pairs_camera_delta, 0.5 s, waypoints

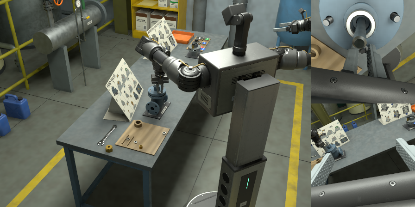R 753 -466 2012, -79 -5 61, 57 -42 71, 110. L 28 -83 2194, 0 83 55, 99 -7 10, 16. Base. Camera 2118, 0 -83 -55

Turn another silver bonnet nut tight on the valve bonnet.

R: position x=+0 y=+0 z=+0 | L: position x=+0 y=+1 z=-2 rotation rx=+0.4 ry=+55.7 rz=+36.8 grip=-16 | base forward=+0 left=+0 turn_left=+0.0
